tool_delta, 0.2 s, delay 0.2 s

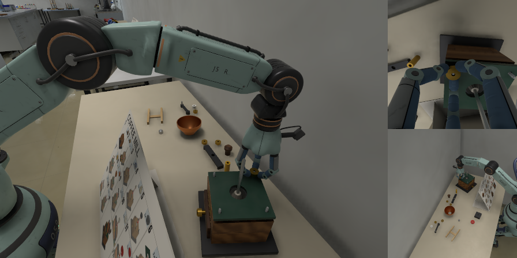R 161 400 373, 0 100 0, -40 0 -92, 18, tips 0 -15 146, 17 5 146, -14 12 146. Base. Camera 1303, 0 57 82, 100 1 0

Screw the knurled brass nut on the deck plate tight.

R501501499501501548485t501514492i478501490m512482490 B500500500
